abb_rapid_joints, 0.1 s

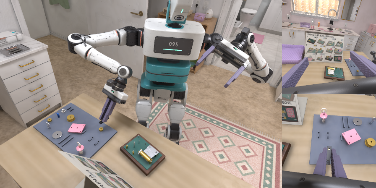R joints 94 60 -108 128 -131 90 111, 461 -327 884, 45 -36 -82, -62 -79 1, 13. L joints 50 57 -12 140 -105 68 44, 450 132 1192, 72 -63 -30, -56 -78 29, 128. Torso joints 333. Base. Camera 1086 -131 1562, -78 -2 -62, -7 100 6
T_ROB_R: MoveAbsJ [94.3,59.8,-108.1,128.3,-130.6,89.6,110.9], vmax, fine, tool0;
T_ROB_R: g_MoveTo 12.9;
T_ROB_L: MoveAbsJ [49.6,57.1,-12.0,139.5,-105.3,67.8,44.4], vmax, fine, tool0;
T_ROB_L: g_MoveTo 128.0;
Set_torso [332.8];
Set_base [0.0,0.0,0.0];

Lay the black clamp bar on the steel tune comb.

T_ROB_R: MoveAbsJ [94.9,59.2,-107.1,128.8,-130.9,85.3,103.7], vmax, fine, tool0;
T_ROB_R: g_MoveTo 8.7;
Set_base [-0.2,0.0,0.0];
